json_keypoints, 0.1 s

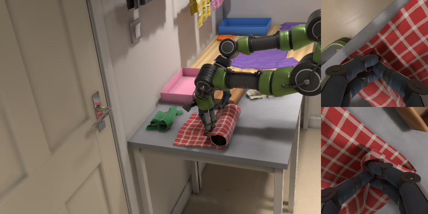R 647 -71 77, -9 0 -100, -64 -77 6, 0, tips 0 -12 143, 12 -1 144, -12 -2 144. L 631 116 78, -11 -1 -99, 76 -64 -8, 0, tips 0 6 144, 12 -3 146, -12 2 144. Base. Camera 129 1275 849, 46 -76 -47, -88 -46 -11
{"right": {"points": [658.1, -70.7, 196.1, 653.3, -63.6, 76.0, 640.5, -78.9, 77.2], "thumb": [0.0, -11.9, 143.5], "index": [11.5, -1.3, 144.5], "middle": [-11.5, -1.6, 144.3]}, "left": {"points": [644.1, 117.0, 197.7, 638.8, 109.9, 77.6, 623.6, 122.7, 79.2], "thumb": [0.0, 5.9, 144.0], "index": [11.5, -3.5, 146.3], "middle": [-11.5, 2.3, 144.2]}, "base": [0.0, 0.0, 0.000]}

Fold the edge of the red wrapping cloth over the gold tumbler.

{"right": {"points": [655.5, -71.8, 186.4, 654.8, -64.6, 66.2, 641.9, -80.0, 67.0], "thumb": [0.0, 9.9, 132.5], "index": [11.5, -16.5, 135.6], "middle": [-11.5, -15.8, 136.3]}, "left": {"points": [640.1, 117.0, 186.2, 640.5, 110.5, 65.9, 625.2, 123.3, 66.9], "thumb": [0.0, -16.9, 130.3], "index": [11.5, 16.5, 135.4], "middle": [-11.5, 17.6, 135.4]}, "base": [-0.1, 0.1, 0.000]}
